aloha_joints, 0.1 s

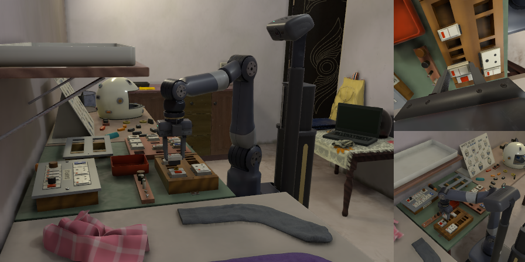R joints -28 12 83 0 85 -64, 393 178 79, 0 0 -100, -100 -3 0, 47. Torso joints 309. Base. Camera 614 1330 462, -24 -94 -25, -97 25 1
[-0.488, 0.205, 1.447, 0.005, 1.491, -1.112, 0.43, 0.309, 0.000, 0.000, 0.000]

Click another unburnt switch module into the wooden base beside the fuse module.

[-0.487, 0.206, 1.452, 0.004, 1.485, -1.112, 0.35, 0.309, 0.000, 0.000, 0.000]
